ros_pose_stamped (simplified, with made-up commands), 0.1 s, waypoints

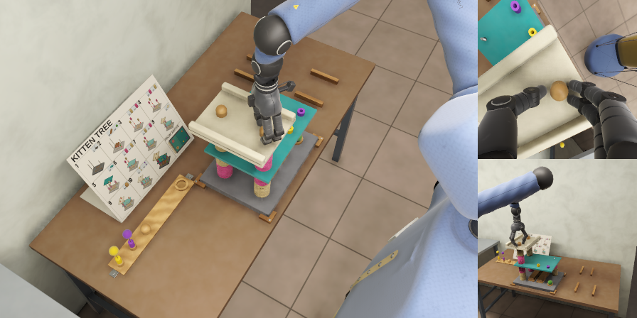R 634 -228 375, -1 0 -100, -89 46 1, 38, tips 0 -31 177, 15 30 178, -15 30 178. Base. Camera 112 474 1501, 37 -42 -83, -76 -65 -1
pose: {position: {x: 0.6339, y: -0.2277, z: 0.3752}, orientation: {x: 0.520, y: -0.854, z: -0.003, w: 0.004}}
gripper: {position: 0.0379}
thumb: {thumb_x: 0.0000, thumb_y: -0.0307, thumb_z: 0.1767}
index: {index_x: 0.0152, index_y: 0.0297, index_z: 0.1782}
middle: {middle_x: -0.0152, middle_y: 0.0297, middle_z: 0.1776}
base: {forward: 0.0000, left: 0.0000, turn_left: 0.000}

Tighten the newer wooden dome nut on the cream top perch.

pose: {position: {x: 0.6341, y: -0.2263, z: 0.3747}, orientation: {x: 0.683, y: -0.730, z: -0.003, w: 0.005}}
gripper: {position: 0.0276}
thumb: {thumb_x: 0.0000, thumb_y: -0.0217, thumb_z: 0.1767}
index: {index_x: 0.0152, index_y: 0.0207, index_z: 0.1782}
middle: {middle_x: -0.0152, middle_y: 0.0227, middle_z: 0.1786}
base: {forward: 0.0000, left: 0.0000, turn_left: 0.001}
